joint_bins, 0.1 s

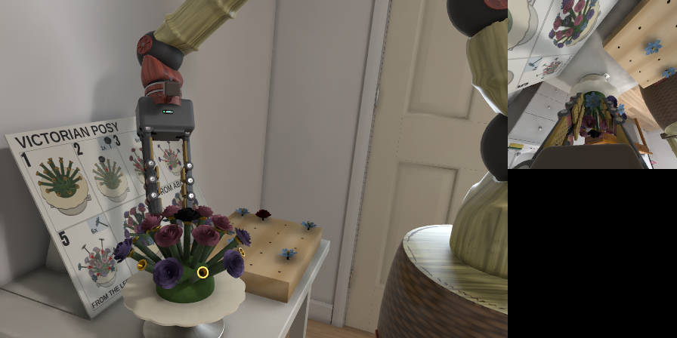R joints 9 24 19 88 27 71 36, 569 41 164, -26 48 -84, -86 -51 -3, 37. Torso joints 132. Base. Camera 368 641 390, 11 -96 -25, -99 -14 7

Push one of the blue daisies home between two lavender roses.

129 128 127 127 128 129 128 72 128 128 128 128
